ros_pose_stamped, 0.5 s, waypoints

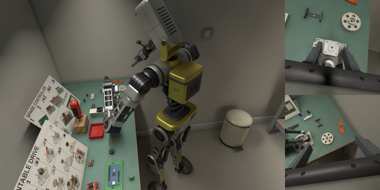R 471 -112 234, 60 42 -68, 58 -82 0, 110. L 468 136 73, 50 -42 -76, -64 -77 0, 52. Base. Camera -508 727 902, 58 -53 -61, -71 -70 -6
right_pose: {position: {x: 0.4706, y: -0.1121, z: 0.2337}, orientation: {x: -0.874, y: -0.278, z: -0.380, w: 0.120}}
right_gripper: {position: 0.1100}
left_pose: {position: {x: 0.4678, y: 0.1365, z: 0.0728}, orientation: {x: 0.882, y: -0.318, z: 0.327, w: 0.118}}
left_gripper: {position: 0.0517}
base: {forward: 0.0000, left: 0.0000, turn_left: 0.000}

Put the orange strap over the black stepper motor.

right_pose: {position: {x: 0.4705, y: -0.1121, z: 0.2337}, orientation: {x: -0.874, y: -0.278, z: -0.380, w: 0.120}}
left_pose: {position: {x: 0.4561, y: 0.1460, z: 0.0915}, orientation: {x: 0.883, y: -0.317, z: 0.326, w: 0.118}}
